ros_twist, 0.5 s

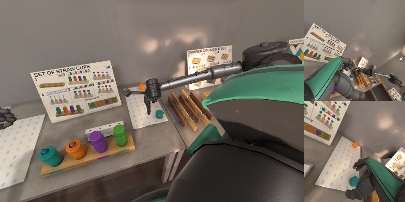R 407 -372 139, -1 0 -100, 77 -64 -1, 68, tips 15 5 125, 24 88 125, 7 88 125, -10 40 66, -22 39 59. L 453 96 364, -59 -80 -6, -80 60 2, 82, tips 15 2 124, 21 -95 125, 4 -95 125, -12 -96 122, -27 -93 108. Base. Head -44 42. Camera 66 -58 613, 52 -52 -68, -70 -72 1

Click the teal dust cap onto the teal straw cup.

right_twist: {linear: {x: -0.017, y: -0.147, z: -0.102}, angular: {x: -0.01, y: 0.00, z: -0.52}}
right_gripper: {position: 0.068}
right_thumb: {thumb_x: 0.000, thumb_y: 0.000, thumb_z: 0.000}
right_index: {index_x: 0.000, index_y: 0.000, index_z: 0.000}
right_middle: {middle_x: 0.000, middle_y: 0.000, middle_z: 0.000}
right_ring: {ring_x: 0.000, ring_y: 0.000, ring_z: 0.000}
right_little: {little_x: 0.000, little_y: 0.000, little_z: 0.000}
left_twist: {linear: {x: 0.000, y: 0.000, z: 0.000}, angular: {x: 0.00, y: 0.00, z: 0.00}}
left_gripper: {position: 0.082}
left_thumb: {thumb_x: 0.000, thumb_y: 0.000, thumb_z: 0.000}
left_index: {index_x: 0.000, index_y: 0.000, index_z: 0.000}
left_middle: {middle_x: 0.000, middle_y: 0.000, middle_z: 0.000}
left_ring: {ring_x: 0.000, ring_y: 0.000, ring_z: 0.000}
left_little: {little_x: 0.000, little_y: 0.000, little_z: 0.000}
cmd_vel: {linear: {x: 0.000, y: 0.000}, angular: {z: 0.000}}
head: {pan: 0.00, tilt: 0.00}
